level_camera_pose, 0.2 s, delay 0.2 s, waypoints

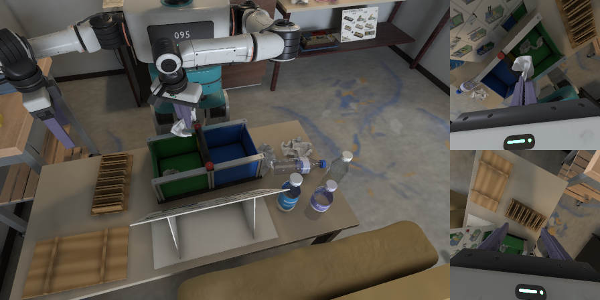R -454 534 482, 0 100 0, -48 0 88, 90. L -117 567 554, 5 99 15, -96 1 29, 2. Base. Camera 1616, 1 79 62, 100 -1 0
R387633371500600500452500588090 L471642389505599515404501529002 B500500500

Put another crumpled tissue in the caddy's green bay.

R386633371500600500452500588090 L463662384505599514405500530005
